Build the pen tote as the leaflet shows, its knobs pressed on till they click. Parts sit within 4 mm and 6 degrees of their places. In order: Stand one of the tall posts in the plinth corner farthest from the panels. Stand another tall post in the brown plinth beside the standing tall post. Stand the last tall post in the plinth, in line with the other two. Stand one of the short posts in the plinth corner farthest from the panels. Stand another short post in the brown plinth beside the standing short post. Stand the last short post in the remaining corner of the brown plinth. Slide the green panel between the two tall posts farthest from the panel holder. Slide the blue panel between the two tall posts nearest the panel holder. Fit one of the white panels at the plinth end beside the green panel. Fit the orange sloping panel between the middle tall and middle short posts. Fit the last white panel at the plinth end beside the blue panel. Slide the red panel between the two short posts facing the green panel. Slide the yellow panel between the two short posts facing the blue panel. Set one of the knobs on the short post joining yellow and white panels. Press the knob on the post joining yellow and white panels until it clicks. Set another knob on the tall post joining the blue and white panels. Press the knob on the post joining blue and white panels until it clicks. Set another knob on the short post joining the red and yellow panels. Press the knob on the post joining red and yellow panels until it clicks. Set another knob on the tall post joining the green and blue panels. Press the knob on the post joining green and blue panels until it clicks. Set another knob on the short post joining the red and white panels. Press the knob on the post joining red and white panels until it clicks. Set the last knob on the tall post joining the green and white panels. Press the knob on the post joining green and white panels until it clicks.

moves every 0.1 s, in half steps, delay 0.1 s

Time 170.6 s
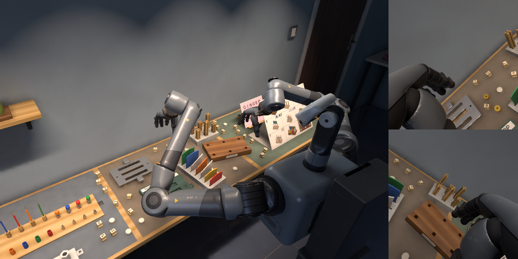C534 R574677516500600500452500588096t517487622i529606624m506607625r482607621e669653518 L483668494500600499548500412096t517513622i529394623m506393625r482393621e480676402

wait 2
Rr501490501
Rr504458495
Rr505436468
Rr504446448
Rr501474452
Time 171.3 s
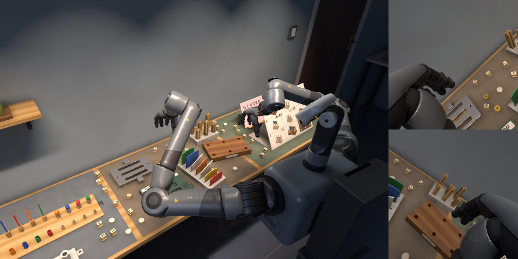C534 R574677516500600500452500588096t517487622i529606624m506607625r486566616e669653518 L483668494500600499548500412096t517513622i529394623m506393625r482393621e480676402

hold
Rr500500492
Rr500500497
B505500500
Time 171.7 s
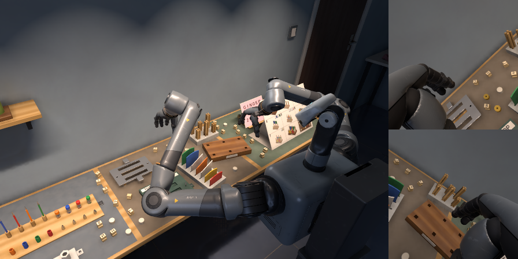C534 R574677516500600500452500588096t517487622i529606624m506607625r487540568e669653518 L483668494500600499548500412096t517513622i529394623m506393625r482393621e480676402

B517500500
B533500500
B546500500
B552500500
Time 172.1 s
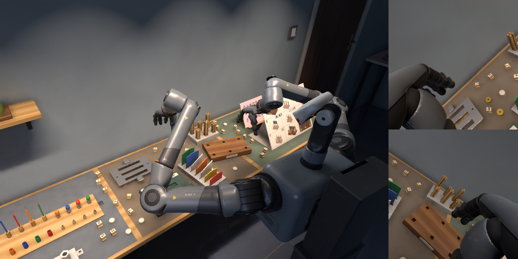C534 R571676520500600501452499588096t517487622i529606624m506607625r487540567e666653524 L480667498500600500548500412096t517513622i529394623m506393625r482393621e477676408

B549500499
B540500499
B526500500
hold
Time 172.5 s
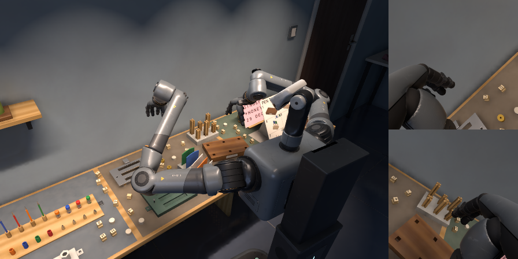C534 R560677541500600500452501588096t517487622i529606623m506607625r487540567e656653542 L469669519500600499548499412096t517513622i529394623m506393625r482393621e467676426

hold
hold
hold
hold
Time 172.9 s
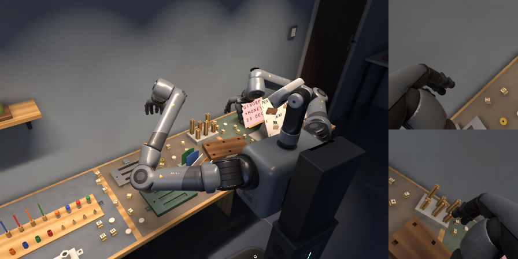C534 R560676541500600500452500588096t517487622i529606623m506607625r487540567e654653544 L468668519500600500548500412096t517513622i529394623m506393625r482393621e466675428

hold
hold
hold
R491506511501498499500t500504501i500497501m500496500
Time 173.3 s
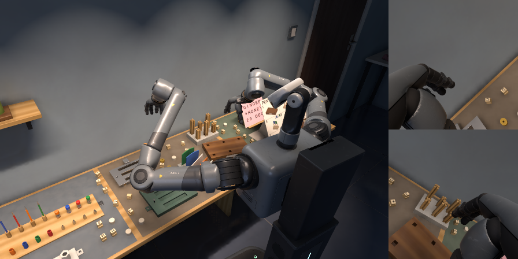C534 R559677542500600500452500588096t517487622i529606623m506607625r487540567e654653544 L468668520500600499548499412096t517513622i529394623m506393625r482393621e466676428

R480516528503496494500t500509502i499491501m500491500
R464528552507494490500t500511501i499489501m500488500
R453538572510492487500t500512501i499488500m500488500
R445544580510490484500t500512500i499489500m500488500
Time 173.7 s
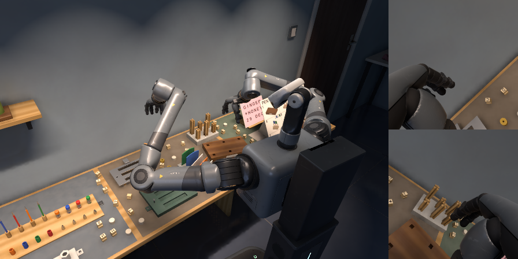C534 R555680548504600503450500586087t517495624i528597625m506599625r487540567e651654545 L468668520500600499548500412096t517513622i529394623m506393625r482393621e466676428

R443546585511490483500t500512500i499488500m500488500
R443546585513490484500t500501500i500499500m500499500
R443548585513488484500t500515500i499493500m500493500r500500499
R443548585511488486500t500501500i500498500m500498500r500500501
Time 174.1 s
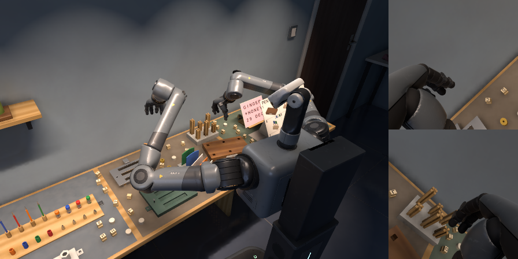C534 R544689566516598511444500583062t517507624i527585625m506586625r487540567e639657547 L468668520500600499548500412096t517513622i529394623m506393625r482393621e466676428

R445550583513488487500t500503500i500496500m500495500r500500501e438520500
R447554578511490489500t500507499i500495500m500495499r500501500 Le500500500
R455556568509494492500t502527495i499486498m500486497r500500497e446522494
R470546547506496497500t500503500i500498500m500497500r500500499
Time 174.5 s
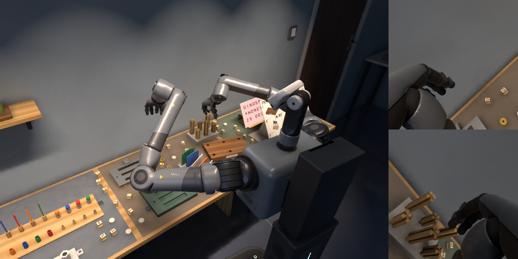C534 R532700584525595519437501578054t517512624i527582625m506582625r487540567e625660547 L468669520500600499548499412096t517513622i529394623m506393625r482393621e466676429

R487542524t500493500i500503500m500503501r500499501
R494522511r500500502
Rr500500501
hold
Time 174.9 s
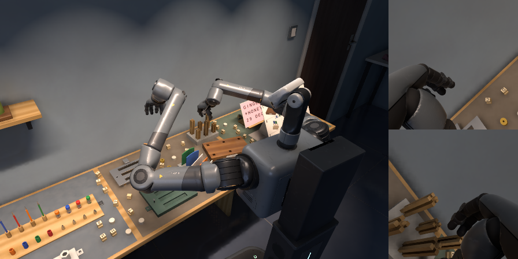C534 R528708591527594522436500577048t517515623i527580625m506580625r487540567e620663546 L468668520500600499548500412096t517513622i529394623m506393625r482393621e466675428

Ri500501500
Rt500504500i500497500m500497500
R501506501t500506500i500495500m500495500
R499516501m500495500
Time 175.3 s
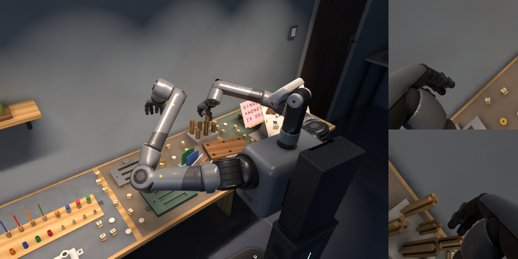C534 R528708591526594522436500577049t517514623i527580625m506580625r487540567e620663546 L468668520500600499548500412096t517513622i529394623m506393625r482393621e466675428

R497526503t500504500i500495500m500495500
R497534503500502500500t500503500i500495500m500495500
R499538501t500503500i500495500m500495500
R500538500t500503500i500495500m500495500
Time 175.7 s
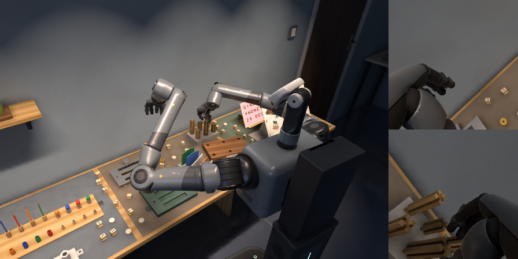C534 R528714591526594522437500577037t517519623i526573625m506574625r487540567e619665546 L468668520500600499548500412096t517513622i529394623m506393625r482393621e466675428

R500530500t500503500i500495500m500495500
R500520500t500503500i500495500m500495500
Rt500503500i500495500m500495500
Rt500503500i500495500m500495500
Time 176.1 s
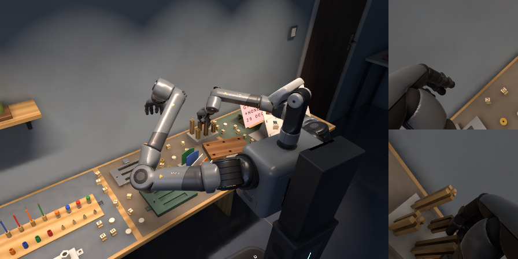C534 R527720591527594522437500577028t517523623i525567625m506568625r487540567e618668546 L468668520500600499548500412096t517513622i529394623m506393625r482393621e466675428

R500500500t500504500i500495500m500495500
Ri500495500m500495500
Rt500504500i500495500m500495500
Rt500499500i500499500m500495500
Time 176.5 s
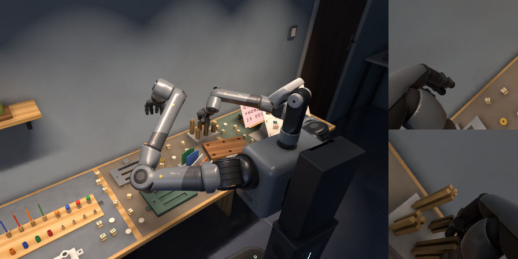C534 R527720591526594522437500577020t517526623i525562625m506562625r487540567e618668546 L468668520500600499548500412096t517513622i529394623m506393625r482393621e466675428

Rt500506499i500497499m500497499
Rt501518495i499491497m500493496r500500497
R501498499t503530490i499486495m500489494
R500486500t503532488i499484494m500487493r500500497
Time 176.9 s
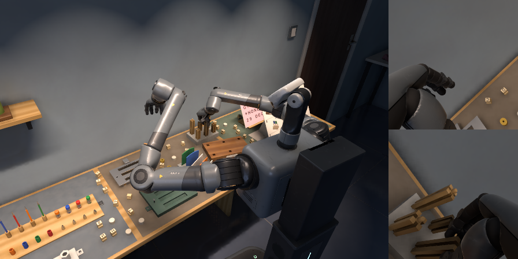C534 R527720591526594522437500577017t517527623i525561625m506560624r487540565e618668546 L468668520500600499548499412096t517513622i529394623m506393625r482393621e466675428

R500472500t504532488i499483493m500486493r500500497
R500462500t503528490i499484494m500487494r500500497
R504456499t503522493i499487495m500490495r500500497
R520454497i499487496r500500497
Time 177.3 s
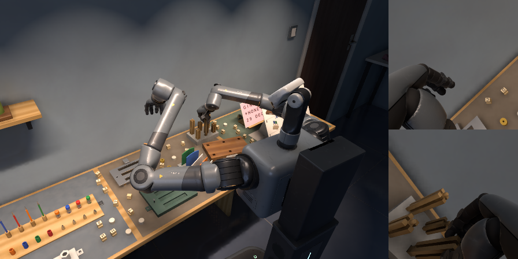C534 R527714591526594522437500577016t516528623i525561625m506560624r487540562e619666546 L468668520500600499548499412096t517513622i529394623m506393625r482393621e466675428

R541456493e541486507
R569468488501508499500r500501497e564492507
R592482485499518499500t503524492i499486495m500489495
R602492483499522499500t503527490i499485494m500488494
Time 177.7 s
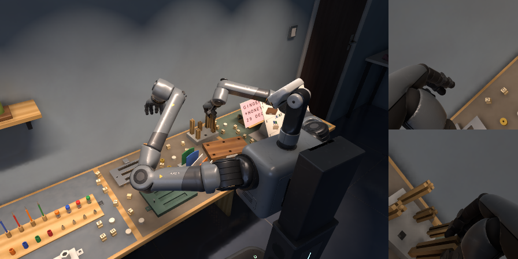C534 R538706589527594521440499580016t517528623i525561625m506560624r487541558e627663547 L468668520500600499548499412096t517513622i529394623m506393625r482393621e466676428

R603498482499524499500t504530489i499483493m500486494r500501499
R602502481499524499500t504531488i499482493m500485493
R600504482499522499500r500501499
R598512482499518499500m500486493r500501499
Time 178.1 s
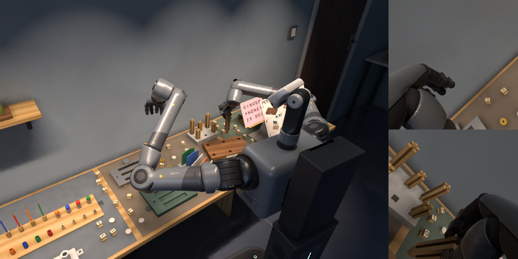C534 R560706585530594516454500589015t517528623i525561625m506559624r487542557e644660547 L468668520500600499548499412096t517513622i529394623m506393625r482393621e466676428

R589518485499514499500
R559524489
R533526493
R511518497t504528490i499484494m500487494
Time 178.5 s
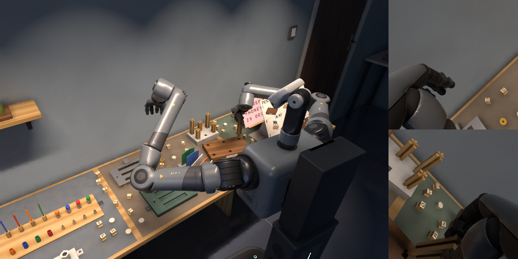C534 R576710583532594513461500592015t517528623i525561625m506560624r486543556e659659543 L468668520500600500548500412096t517513622i529394623m506393625r482393621e466676428

Rt503522493i499487496m500490496
hold
Ri499487495
Rm500490495
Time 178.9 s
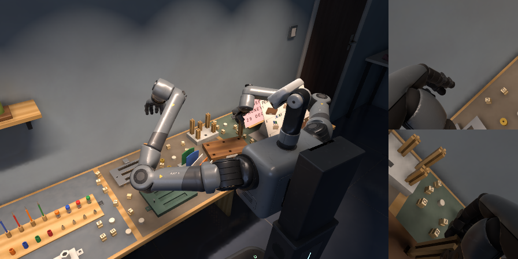C534 R577711582532594513461501592016t517528623i525561625m506560625r486543556e660659542 L468668520500600499548499412096t517513622i529394623m506393625r482393621e466676428

R497502500
R493506501
R493510501
R497510500
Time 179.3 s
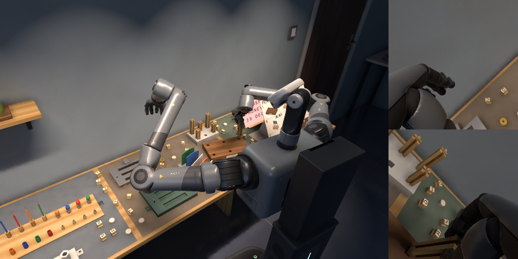C534 R576712583532594513461501592016t517528623i525561625m506560625r486543556e659659542 L468668520500600499548500412096t517513622i529394623m506393625r482393621e466676428

R500512500
R503510500501498501500
R503510500
R504510499501500504500
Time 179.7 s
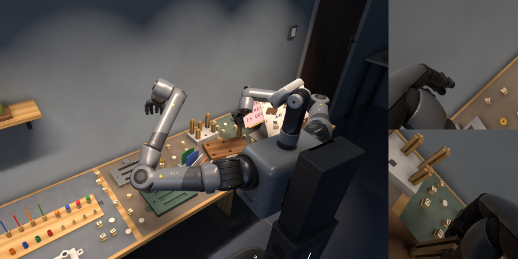C534 R576715583532594514460500592016t517528623i525561625m506560625r486543556e659660543 L468668520500600499548499412096t517513622i529394623m506393625r482393621e466676428

R504512499
R504512499500500503500
R501510499
R500510500
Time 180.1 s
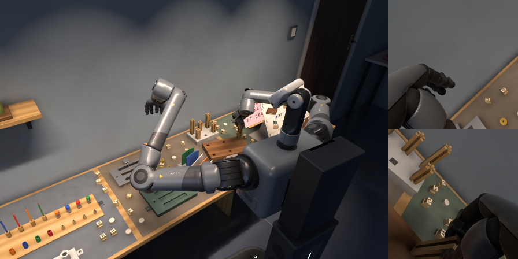C534 R577717583530595514460499592016t517528623i525561625m506560625r486543556e661661542 L468668520500600499548499412096t517513622i529394623m506393625r482393621e466676428

R500512500
R500512500
hold
hold
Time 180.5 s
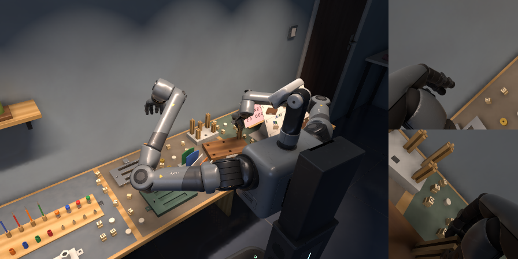C534 R577719583530594514460499592016t517528623i525561625m506560625r486543556e661662542 L468668520500600499548500412096t517513622i529394623m506393625r482393621e466676428

Rt503518495i499489497m500492497
Rt501506499i500496499m500497499
R500500500t500499500i500501500m500501500
R500498500t500499500i500501500m500501500
R500494500t500499500i500502500m500502500
R500490500t500498500i500502500m500502500
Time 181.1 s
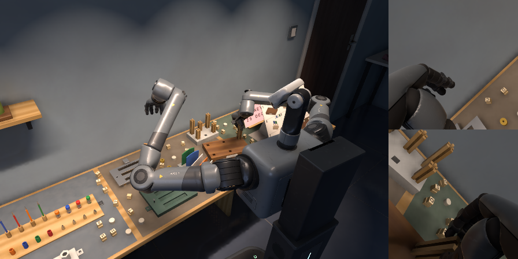C534 R577719583530594514460499592020t517525624i525563625m506561625r486543556e661662542 L468668520500600499548499412096t517513622i529394623m506393625r482393621e466676428

R500486500t500495499i501507499m500508499r500499502
R500482500t500490500i501512500m500513500r500499505
R500468500t500492500i501512500m500512500r500497506
R496454504t500496500m500508500r500498507
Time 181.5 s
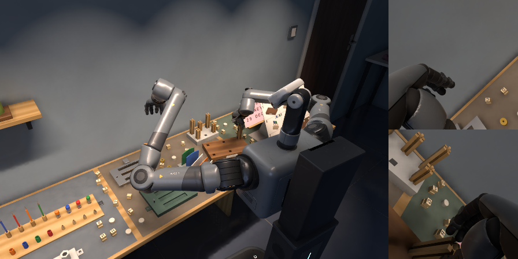C534 R577716583530594514460499592035t517519623i526571625m506571625r487542559e661661542 L468668520500600499548500412096t517513622i529394623m506393625r482393621e466676428

R472450520500498500500i500503500r500499505
R445458538500494500500r500500504
R423474551500490500500
R414490555501486499500
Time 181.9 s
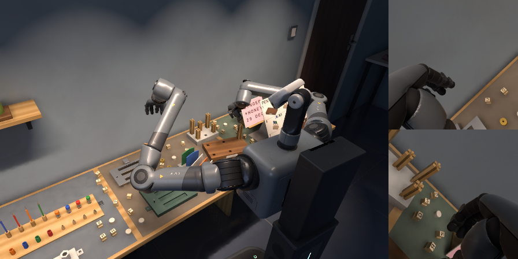C534 R569706588529595515458499591042t517517623i526576625m506576624r487540566e656659544 L468668520500600500548500412096t517513622i529394623m506393625r482393621e466676428

R412498556501482499500
R414498555500480500500e421514511
R412500556500478500500e418518505
R411504558501480499500
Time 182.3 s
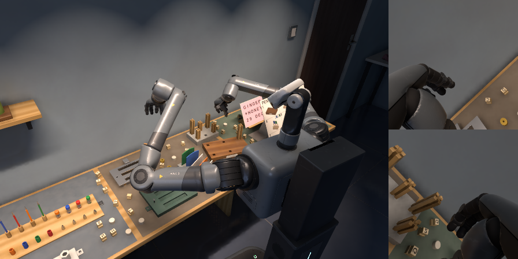C534 R550705600528594518446500584043t517517623i526576625m506576624r487540566e638661547 L468668520500600499548500412096t517513622i529394623m506393625r482393621e466676428

R416512555503484500500
R426520548501486501500
R449524534
R473524518
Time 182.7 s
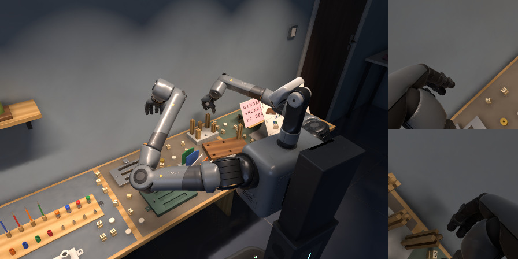C534 R533708611527594520437501578043t517517623i526576625m506576624r487540566e619663546 L468668520500600499548500412096t517513622i529394623m506393625r482393621e466675428

R490516507
R499506501
hold
hold
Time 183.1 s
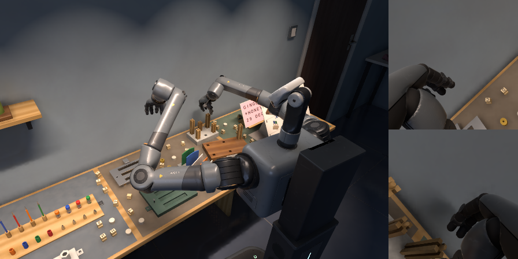C534 R531710612526594521437500577043t517517623i526576625m506576624r487540566e614664545 L468668520500600499548500412096t517513622i529394623m506393625r482393621e466675428

R500510500t500502500i500496499m500497500
R500520500501500499500t500504500i499494499m500495500
R500530500
R500536500t500504500i500496500m500495500
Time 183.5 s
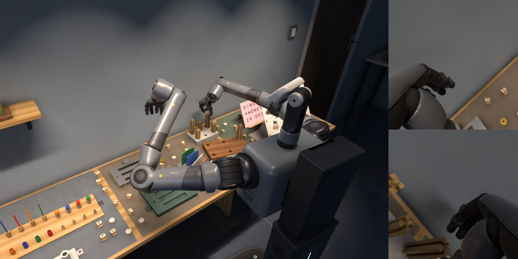C534 R531713612527594522437500577037t517519623i526572624m506573624r487540566e614665545 L468668520500600499548500412096t517513622i529394623m506393625r482393621e466675428

R500534500t500504500i500497500m500495500
R501524499i500497500m500495500
R500514497t500503500i500496500m500495500
Rt500503500m500495500
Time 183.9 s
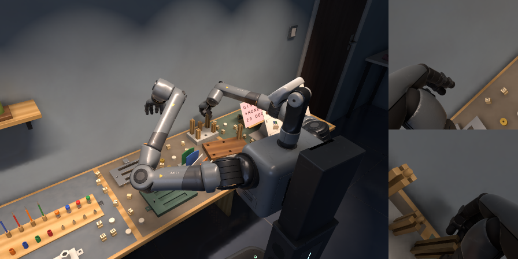C534 R531720612527594522437500578028t517523623i525568624m506567624r487540566e613667545 L468668520500600499548499412096t517513622i529394623m506393625r482393621e466675428

Rt500503500i500497500m500495500
Rt500503500i500496500m500495500
Rt500504500m500495500
Ri500496500m500498500
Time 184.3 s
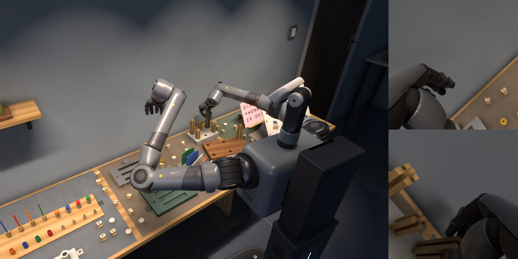C534 R530720612527594522437500577020t517526623i525564624m506562625r487540566e613668545 L468668520500600499548500412096t517513622i529394623m506393625r482393621e466675428

Rt500499500i500498500m500501500
Rt501511497i500496498m500494497r500500499
R501498501t502523493i499490497m500488495r500500497
R501486501t503532488i499486495m500484493
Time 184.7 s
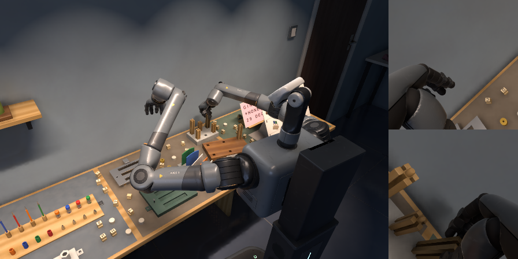C534 R530720612527594522437500577018t517527623i525562624m506560624r487540566e613668545 L468668520500600499548500412096t517513622i529394623m506393625r482393621e466675428

R500472500m500486493r500500497
R500460500t503530488i499484494m500484492r500500497
R501454499
R503442494r500500497
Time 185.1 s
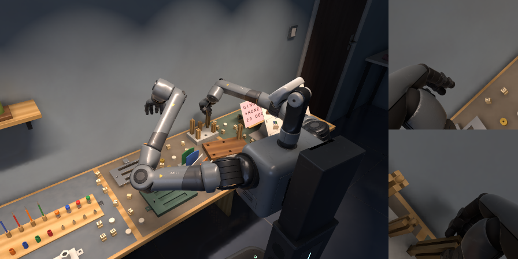C534 R531714612527594522437500577015t517529623i525562624m506560624r487540562e614665545 L468668520500600499548499412096t517513622i529394623m506393625r482393621e466675428

R506432489r500500497
R516420476500506500500e524474507
R526414460500510500500
R534428444500514500500r500501498
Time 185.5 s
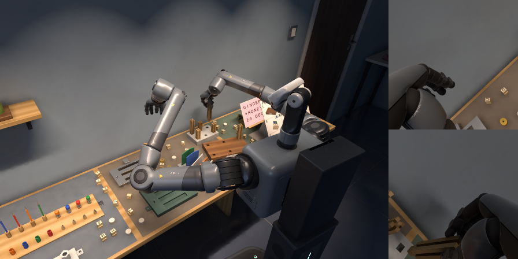C534 R533699608527594521439500579015t517529623i525562624m506560624r487540559e617660546 L468669520500600499548499412096t517513622i529394623m506393625r482393621e466675428

R541452431500516500500
R545496424500516500500
R547532422499516499500r500501499
R547552422499518499500
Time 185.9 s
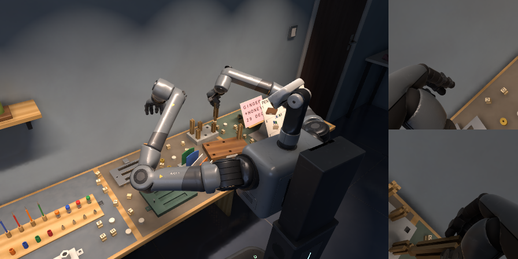C534 R542692593528594519447498585015t517529623i525562624m506560624r487541557e628655548 L468668520500600500548499412096t517513622i529394623m506393625r482393621e466676428

R546556424499518499500
R543562429499518499500e528526497
R536564439497516500500e524534499
R523554460e511528497
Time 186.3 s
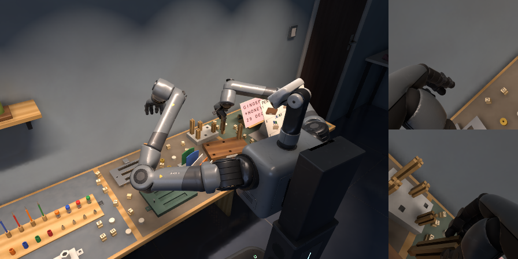C534 R551705578531594515459499591015t517529623i525562624m506560624r487542557e636659548 L468668520500600499548499412096t517513622i529394623m506393625r482393621e466676428

R510540482e504514499
R503522494
hold
hold
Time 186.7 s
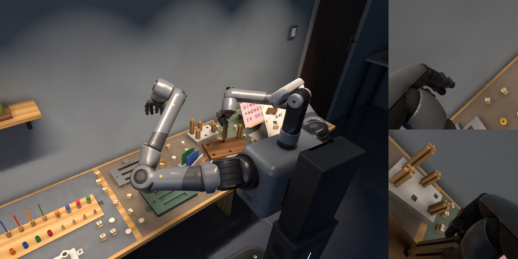C534 R553712575531594514461499592015t517529623i525562624m506560624r487542557e638663547 L468668520500600499548499412096t517513622i529394623m506393625r482393621e466676428

R501500499
hold
R500504497500492500500
R499508496500486500500
R499510496500488500500
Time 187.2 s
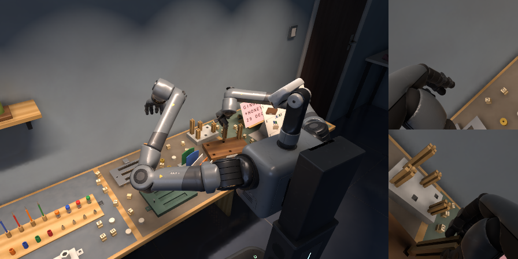C534 R553712574531594514459500591015t517529623i525562624m506560624r487542557e639663547 L468668520500600499548499412096t517513622i529394623m506393625r482393621e466676428

R500512497
R500512500
R500510500
R499510499501500499500
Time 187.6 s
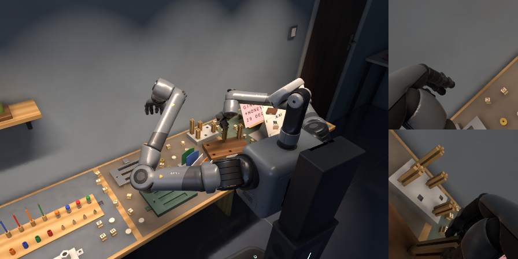C534 R553715574530594516454500589015t517529623i525562624m506560624r487542557e640664547 L468668520500600499548500412096t517513622i529394623m506393625r482393621e466676428

R500512497
R499512499
R499512499
R499510499
